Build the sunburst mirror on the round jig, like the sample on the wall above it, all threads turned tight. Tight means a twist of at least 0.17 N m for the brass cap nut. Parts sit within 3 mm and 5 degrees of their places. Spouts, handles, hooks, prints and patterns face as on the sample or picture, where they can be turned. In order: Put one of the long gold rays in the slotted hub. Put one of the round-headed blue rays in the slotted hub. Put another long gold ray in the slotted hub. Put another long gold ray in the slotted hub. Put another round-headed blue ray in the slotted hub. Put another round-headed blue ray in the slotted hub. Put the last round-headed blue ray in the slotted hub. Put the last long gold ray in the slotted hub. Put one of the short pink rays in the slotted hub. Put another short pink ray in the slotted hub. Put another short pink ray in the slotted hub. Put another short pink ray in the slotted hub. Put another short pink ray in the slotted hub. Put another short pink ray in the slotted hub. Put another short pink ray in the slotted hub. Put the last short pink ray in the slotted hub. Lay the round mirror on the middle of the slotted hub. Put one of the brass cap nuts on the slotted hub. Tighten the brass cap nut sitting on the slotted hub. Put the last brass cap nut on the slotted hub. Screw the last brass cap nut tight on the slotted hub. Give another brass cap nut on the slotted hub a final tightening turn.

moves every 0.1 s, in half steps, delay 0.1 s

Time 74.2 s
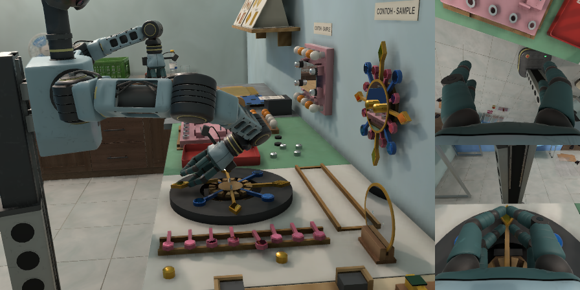C518 R475612524416554495495500600000t519492630i519505631m481509632r481489632e484547469 L439571662500600500533500406112t519566631i519434631m481434631r481566631e366538666

R497522499
R499518498
R499512498
R499506498t500499500i500500499m500496498r500504498
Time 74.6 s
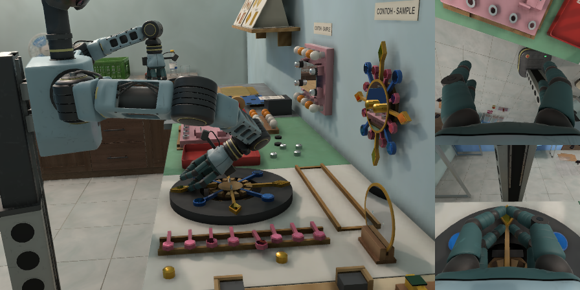C518 R475615524416554495495500600000t519492630i519505631m481509632r481489632e484549469 L439571662500600500533500406112t519566631i519434631m481434631r481566631e366538666

Rt500496500i500506500m500501499r500500499
Rt500493500i500510500m500505499r500497499
Rt500494501i500510501m500506500r500496500
Ri500507501m500505500r500496500
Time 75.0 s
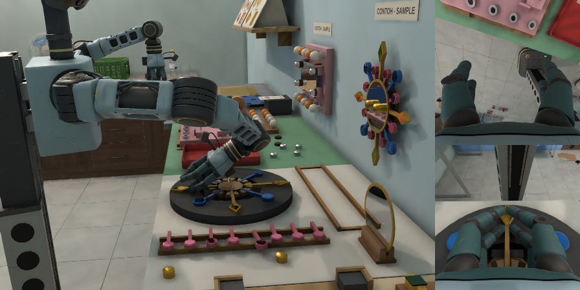C518 R475615524416554495495500600010t519486631i519512631m481512631r481488631e484549470 L439571662500600500533500406112t519566631i519434631m481434631r481566631e366538666

Rm500505500
R497498497t500501500i500501500r500497500
R497492497m500504500
R497482497i500499500m500502500
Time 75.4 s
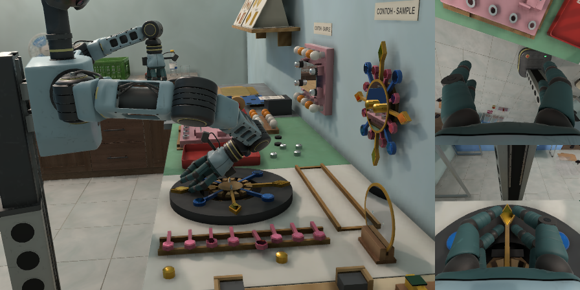C518 R475615524416554495495500600014t519485631i519515631m481515631r481485631e484549469 L439571662500600500533500406112t519566631i519434631m481434631r481566631e366538666

R497470499t500498500i500501500m500501500r500498500
R497464499t500498500r500499500
R499462496500504500500
R496466480501514504500i500501500
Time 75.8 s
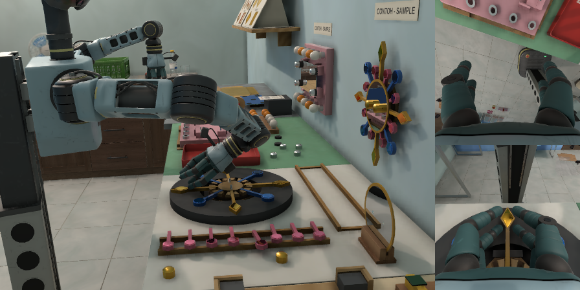C518 R474610524416555496495500600016t519484631i519516631m481517631r481483631e484546468 L439571662500600500533500406112t519566631i519434631m481434631r481566631e366538666

R494472460502526506500
R490484430501544508500
R488492403500562506500
R481496376501580504500
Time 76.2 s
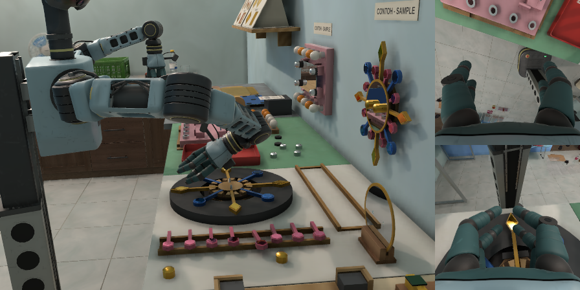C518 R474606518415553510512500599017t519484631i519516631m481517631r481483631e477546452 L439571662500600500533500406112t519566631i519434631m481434631r481566631e366539666

R476498359499594498500
R471498352495600491500
R467502351487604485500e243548372
R468506355477604480500e229544421
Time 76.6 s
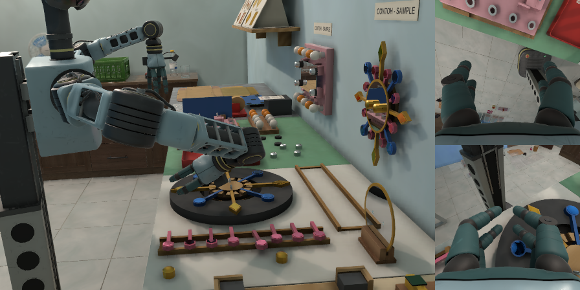C518 R471606496433555551560500580017t519484631i519516631m481517631r481483631e443551423 L439571662500600500533500406112t519566631i519434631m481434631r481566631e366538666

R469514359465604477500e242520467
R473520370458596480500e285468497
R478524385455584483500e345406516
R485524406456566489500e414368521
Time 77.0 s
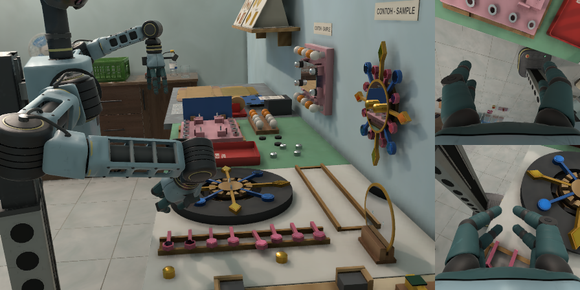C518 R467609472482573566596500527017t519484631i519516631m481517631r481483631e405549420 L439571662500600500533500406112t519566631i519434631m481434631r481566631e366538666

R490520430462548493500e461364523
R495514458476530497500e491404518
hold
hold
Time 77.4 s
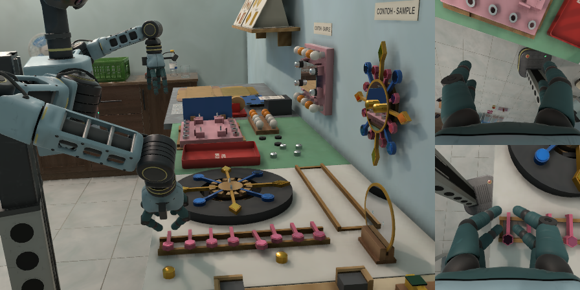C518 R466612462497583555600500505017t519483631i519516631m481517631r481483631e400531423 L439571662500600500533500406112t519566631i519434631m481434631r481566631e366538666

R497500497
hold
hold
hold
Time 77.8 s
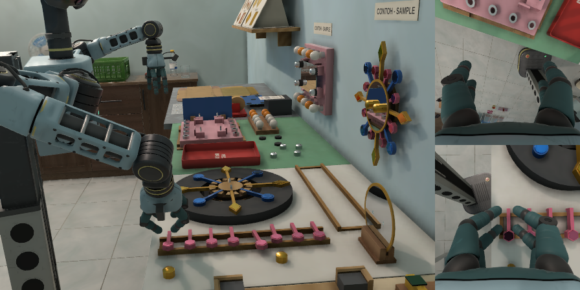C518 R466612462498584555600500505017t519483631i519516631m481517631r481483631e400531423 L439571662500600500533500406112t519566631i519434631m481434631r481566631e366538666

hold
hold
R500500500
R501500502
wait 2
R498500501
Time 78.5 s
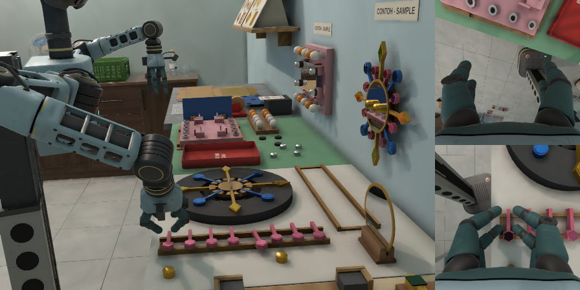C518 R466613462498584555600500505017t519483631i519516631m481517631r481483631e400531423 L439571662500600500533500406112t519566631i519434631m481434631r481566631e366538666

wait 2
R500510500
R501522502e522494497
R503532501498498501500e530490495
R500534500t500505500i500495500m500496500r500505500e532490496
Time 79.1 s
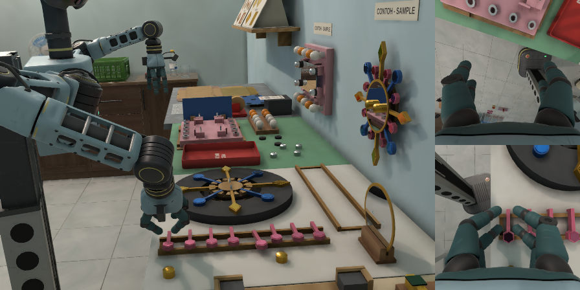C518 R466615463497584555600500505017t519483631i519516631m481517631r481483631e403530423 L439571662500600500533500406112t519566631i519434631m481434631r481566631e366538666

R500528500e527492498
R497520499t500505500i500495500m500496500r500505500e516492499
Rt500505500i500494500m500496500r500505500e513494500
Rt500505500i500495500m500496500r500505500
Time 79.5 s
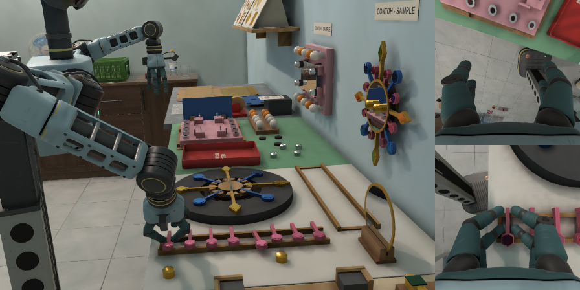C518 R466619463497584554600500506006t519489631i519511631m481513631r481488631e406529422 L439571662500600500533500406112t519566631i519434631m481434631r481566631e366538666

Rt500505500i500495500m500496500r500505500
R500498500m500499500r500501500
R500488500t500502499i500495498m500495498r500505498e501486504
R499474503500498500500t500505496i500490494m500489495r500511494e502474508
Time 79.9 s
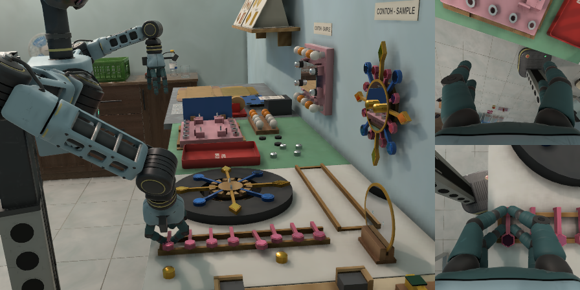C518 R467619463497584554600500506000t519493631i519507632m481512631r481490632e407528422 L439571662500600500533500406112t519566631i519434631m481434631r481566631e366538666

R501458510500488500500t500509494i500485491m500484492r500517491e509466510
R504450524500470500500t500503498i500495497m500493497r500507497e525468507
R510444543502448499500t500501500i500498499m500496498r500504498e549482501
R514444558502428499500t500500501i500499499e569506493
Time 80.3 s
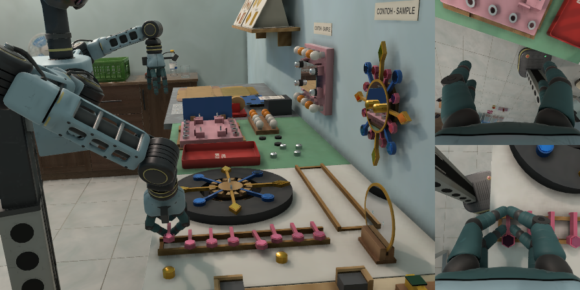C518 R467613465492584553599500515000t519494630i519506630m481511631r481491631e410523424 L439571662500600500533500406112t519566631i519434631m481434631r481566631e366538666

R519458574503408501500t500501500e600540485
R523476585500394500500t500501499i500498499e627574484
R527492590500384500500t500502499i500497499
R528498594502380499500
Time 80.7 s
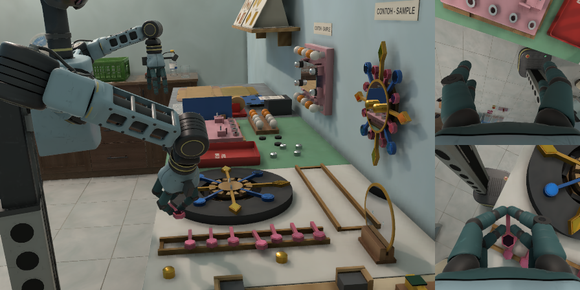C518 R470606478462584539572501569000t519493630i519507630m481511631r481491631e429533421 L439571662500600500533500406112t519566631i519434631m481434631r481566631e366538666

R530500593502380499500
R530500593502382499500m500496499e659646571
R530498593500382500500e652634602
R530498593499380498500e642596623
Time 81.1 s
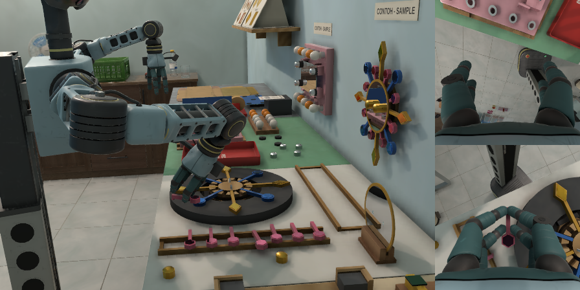C518 R475606493445584507512500599000t519493630i519507630m481512631r481491631e455556430 L439571662500600500533500406112t519566631i519434631m481434631r481566631e366538666

R530498595499378498500e635544639
R532498595499378498500e620492640
R534498594499378498500e607452644
R536498592499380498500e587436647
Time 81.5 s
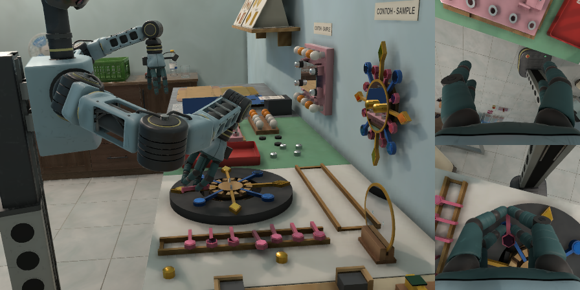C518 R480606506451584475453499588000t519493630i519507630m481512631r481491631e476560453 L439571662500600500533500406112t519566631i519434631m481434631r481566631e366538666

R537498591499380498500e567422642
R537500591501380497500e547414640 Le500498500
R538506593501380497500e529410636
R538512593502382499500e511406633
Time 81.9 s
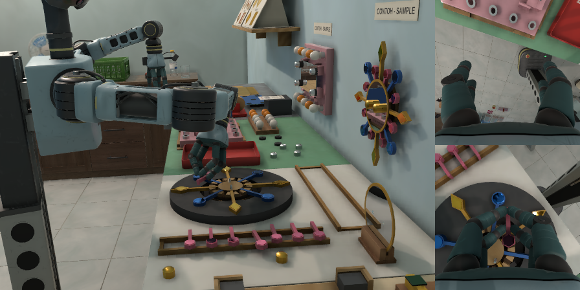C518 R487606521479584449407500538000t519493630i519507630m481512631r481491631e486546477 L439571662500600500533500406112t519566631i519434631m481434631r481566631e366538666

R536518587502390499500e499426616
R533522578502402499500e495458588
R526524561502422499500e494484561
R517522547504440499500
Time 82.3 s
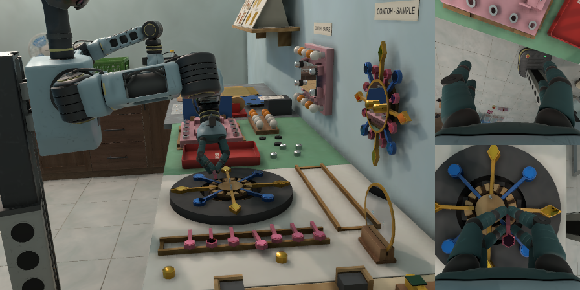C518 R495610537515583446404499472000t519493630i519507630m481512631r481491631e486537494 L439571663500600500533500406112t519566631i519434631m481434631r481566631e366538666

R509516527504464499500
hold
R499502503503494501500
hold
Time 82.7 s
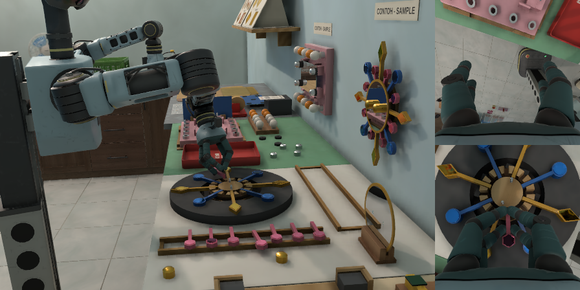C518 R496612540524583450409500458000t519493630i519507630m481512631r481491631e485537496 L439571662500600500533500406112t519566631i519434631m481434631r481566631e366538666

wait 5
R499500496
hold
hold
R501508496500504500500
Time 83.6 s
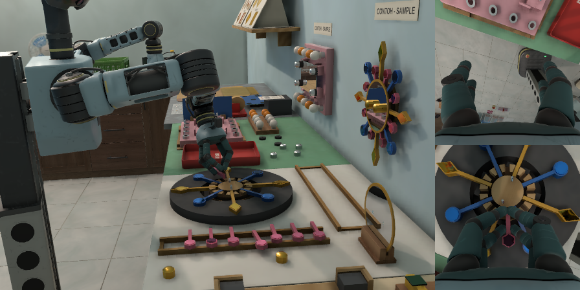C518 R496612540523584451410500457000t519493630i519507630m481512631r481491631e485537496 L439571662500600500533500406112t519566631i519434631m481434631r481566631e366538666

R503516495500506500500
R501520496
R501520496
R499516496
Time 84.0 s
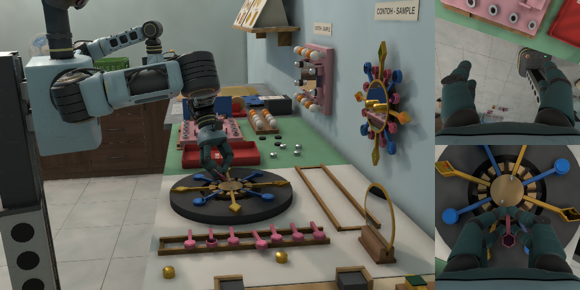C518 R497614540522584450409500460000t519493630i519507630m481512631r481491631e486539497 L439571662500600500533500406112t519566631i519434631m481434631r481566631e366538666

R499512496
Rt500499500i500499500m500497499r500502499
Rt500496501i500504501m500499500r500499500
Rt500494501i500506501m500501500r500496501
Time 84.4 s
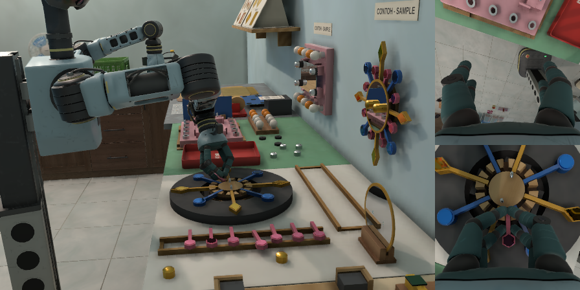C518 R497616540522584450409500460000t519492630i519507630m481512631r481491631e486540497 L439571662500600500533500406112t519566631i519434631m481434631r481566631e366538666

Rm500502500
Ri500504500r500497500
Rm500501500
R497496497r500499500
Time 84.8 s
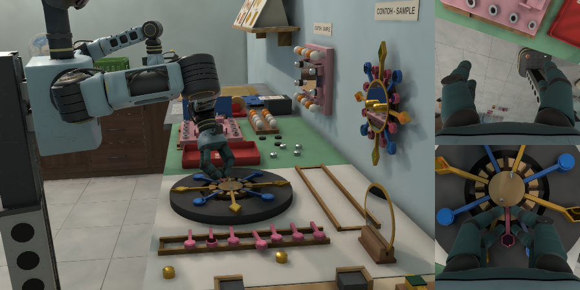C518 R497616540522584450409500460009t519487631i519513631m481513631r481487631e486540497 L439571662500600500533500406112t519566631i519434631m481434631r481566631e366538666

R497492497
R497482497
R499472498t500497500i500504500m500503500r500497500
R499464498
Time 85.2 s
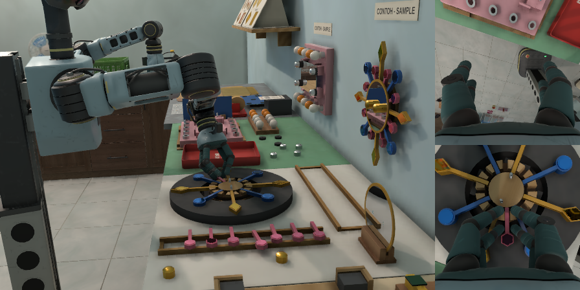C518 R496614540522584450409500460011t519487631i519513631m481514631r481486631e486539496 L439571662500600500533500406112t519566631i519434631m481434631r481566631e366538666

R498462494t500497500
R497466478502502499500
R497472457504506501500
R495482426507510502500
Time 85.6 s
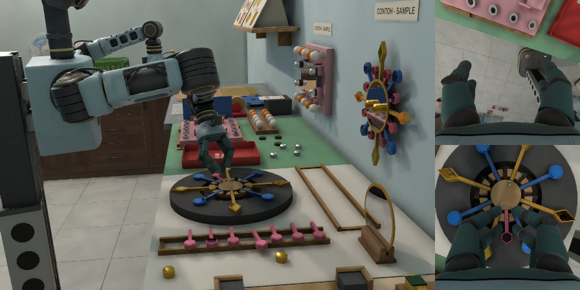C518 R496608537522584451408500460017t519484631i519517631m481516631r481484631e485535492 L439571662500600500533500406112t519566631i519434631m481434631r481566631e366538666

R492492397510512505500
R491498368513516506500
R490500350514518506500
R486502339516520505500
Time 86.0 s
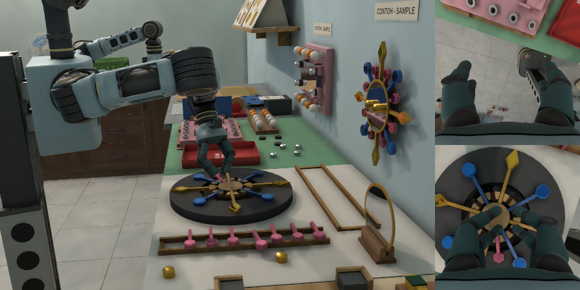C518 R495607518515588455405500468017t519484631i519517631m481516631r481484631e483534470 L439571662500600500533500406112t519566631i519434631m481434631r481566631e366538666

R484502333516522505500
R484502331518522505500
R484502331516522505500
R484508333516522505500
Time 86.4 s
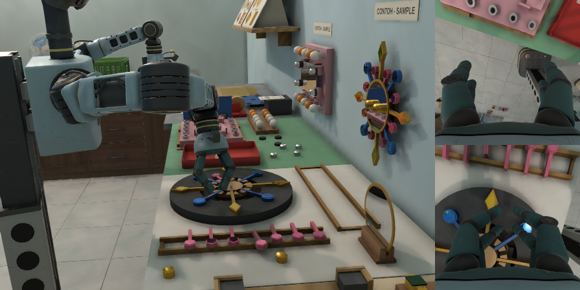C518 R493608491508593464402501479017t519484631i519517631m481516631r481484631e467540440 L439571662500600500533500406112t519566631i519434631m481434631r481566631e366538666

R485514335516520503500
R485522347516520503500
R486526364513516502500
R490526390509514501500
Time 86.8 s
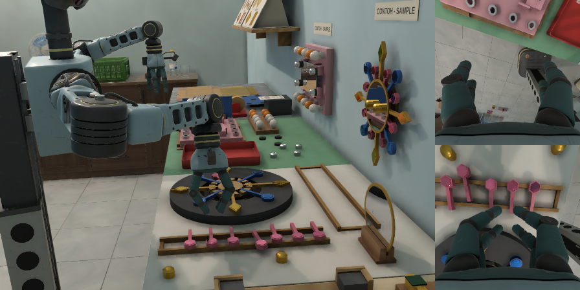C518 R491611466503596473400500490017t519484631i519517631m481516631r481484631e440551423 L439571662500600500533500406112t519566631i519434631m481434631r481566631e366538666

R492522416504510501500
R494514449502506499500
R496506474
hold
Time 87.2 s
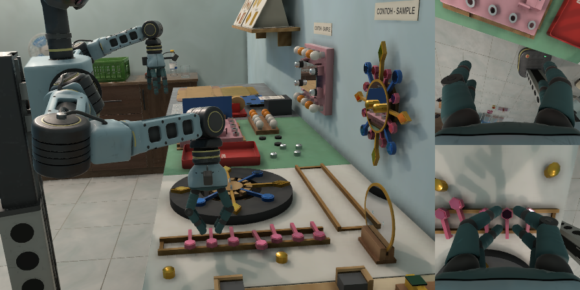C518 R490614456501597476400500495017t519484631i519517631m481516631r481484631e430555420 L439571662500600500533500406112t519566631i519434631m481434631r481566631e366538666

hold
hold
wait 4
R501500502
hold
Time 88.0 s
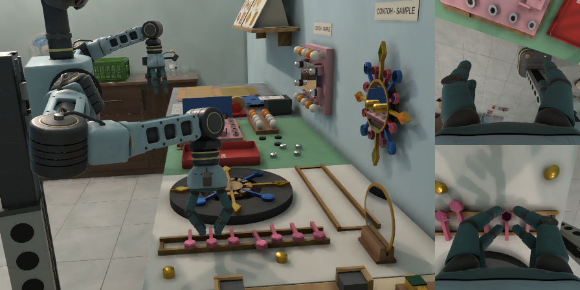C518 R490614456502597476400500495017t519484631i519517631m481516631r481484631e430555420 L439571662500600500533500406112t519566631i519434631m481434631r481566631e366538666

hold
R498498501
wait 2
R498510501
R501522502
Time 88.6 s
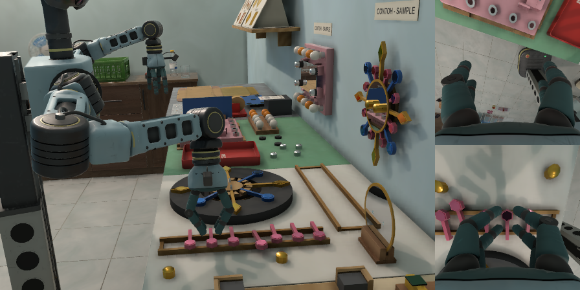C518 R490614456502597476400500495017t519484631i519517631m481516631r481484631e431555420 L439571662500600500533500406112t519566631i519434631m481434631r481566631e366538666

R501532502
R500532500t500506500i500495500m500495500r500505500
R500528500
R497518499t500506500m500495500r500505500
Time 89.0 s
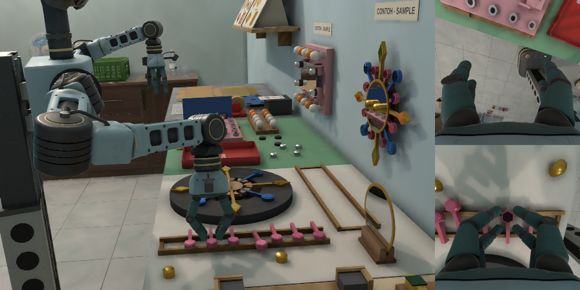C518 R491619456501597475400500495013t519486631i519515631m481515631r481485631e432554421 L439571662500600500533500406112t519566631i519434631m481434631r481566631e366538666

R498510501t500506500i500495500m500495500r500505500
Rt500506500i500495500m500495500r500505500
Rt500506500m500495500r500503500
R497498499i500495500m500500499r500500499
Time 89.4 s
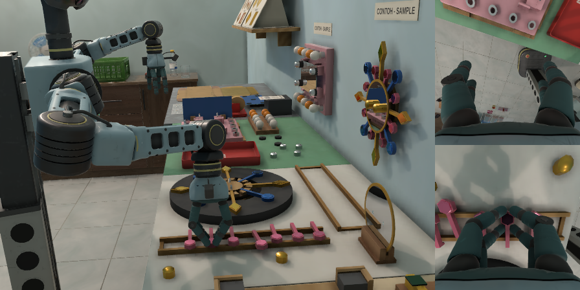C518 R491621456501597476400500495000t519494632i519509631m481510632r481489632e432554421 L439571662500600500533500406112t519566631i519434631m481434631r481566631e366538666

R497488499i500495500r500500499
R499474503500502500500t500504498i500495498m500492497r500508497
R495458518500512500500t500508495i500489494m500486494r500515494
R492448540500524500500t500512494i500484491m500481492r500519492
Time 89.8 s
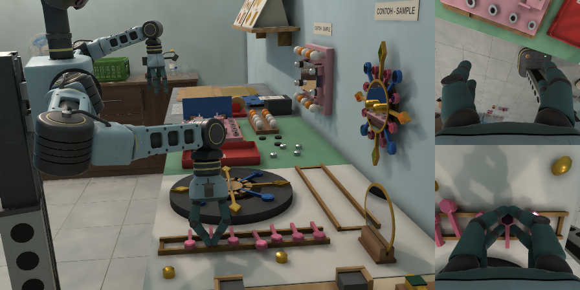C518 R490618456501597476400500495000t519495632i519508632m481510631r481489631e432554421 L439571662500600500533500406112t519566631i519434631m481434631r481566631e366538666

R487444571500542500500i500485492
R484444600500558500500t500510495
R480458628501576502500
R479476650501588502500e628444564
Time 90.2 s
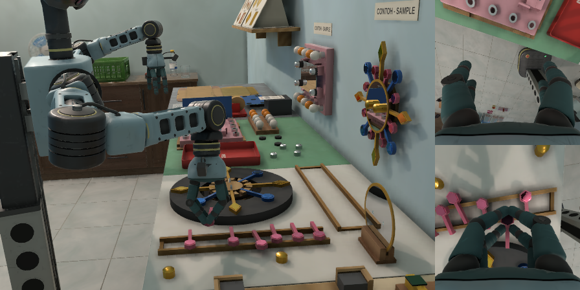C518 R488608471495597476403501525000t519496631i519507631m481509631r481490631e444549424 L439571662500600500533500406112t519566631i519434631m481434631r481566631e366538666

R475498665501596502500e636440583
R474510668501598502500e628446598
R475520657503592501500e607460598
R478524641503582501500
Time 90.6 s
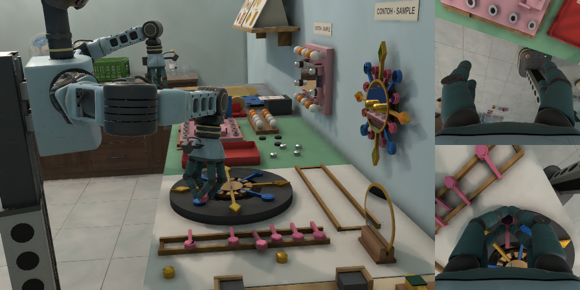C518 R485609495484597481425501566000t519496631i519507631m481509631r481490631e466540439 L439571662500600500533500406112t519566631i519434631m481434631r481566631e366538666

R483524612502566499500
R488520586504550499500t500507497i500489495m500487494r500514494
R491514551504530499500t500501499i500497498m500494498r500506498
Ri500498498
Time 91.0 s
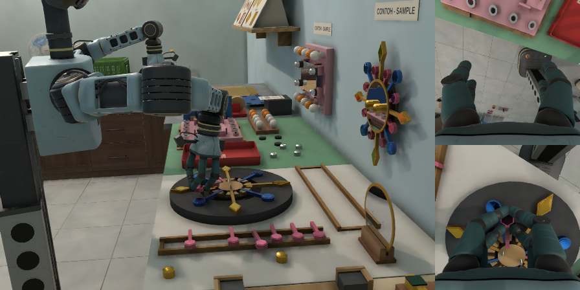C518 R482613515478597488455501589000t519496631i519508631m481509631r481490632e475539450 L439571662500600500533500406112t519566631i519434631m481434631r481566631e366538666

R498502507t500501499
hold
hold
hold
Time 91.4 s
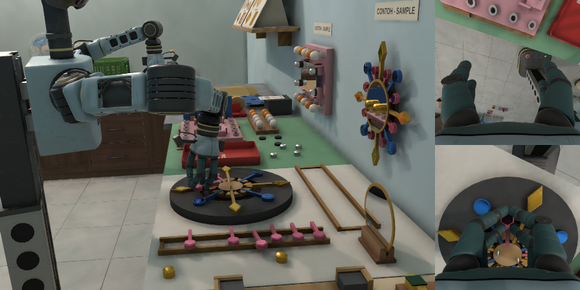C518 R482613516478597490457500590000t519495631i519509630m481510632r481490632e475539450 L439571662500600500533500406112t519566631i519434631m481434631r481566631e366538666

Ri500497499
hold
hold
hold
hold
R499500498
R499500496
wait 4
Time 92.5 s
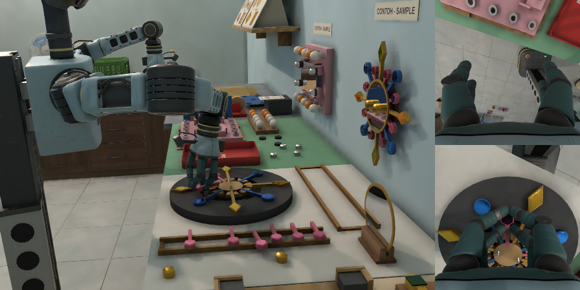C518 R482613515478597490457500590000t519495631i519509630m481510632r481490632e475539450 L439571662500600500533500406112t519566631i519434631m481434631r481566631e366538666

R497506499
R497514499
R497520499
R499520498
R499518498
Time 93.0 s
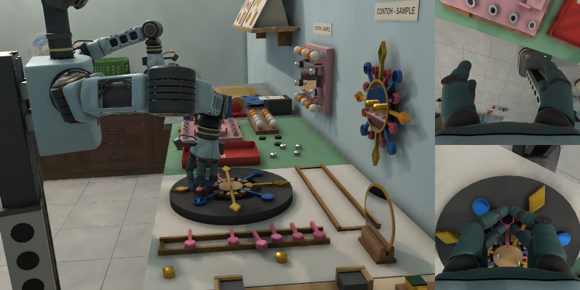C518 R482616516478597490457500590000t519495631i519509630m481510632r481490632e475540450 L439571662500600500533500406112t519566631i519434631m481434631r481566631e366538666

R499514498
Rt500499500i500499500m500496498r500505498
Rt500494500i500503500m500500499r500500499
Rt500491500i500505500m500503499r500497499
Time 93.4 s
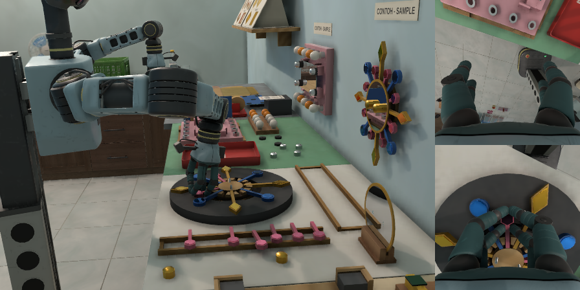C518 R482617515478597490457500590000t519494631i519509631m481510632r481489632e476541450 L439571662500600500533500406112t519566631i519434631m481434631r481566631e366538666

Rm500503499
Ri500503501m500503500
R497498497
R497494499m500501500
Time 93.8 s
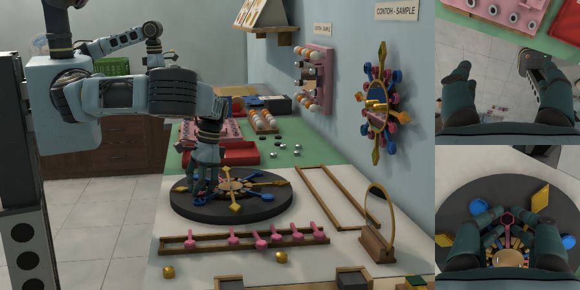C518 R482617515478597490457500590011t519486631i519513631m481513631r481487631e475541450 L439571662500600500533500406112t519566631i519434631m481434631r481566631e366538666

R497490499
R497480499
R499472498t500497500i500503500m500503500r500497500
R499466498
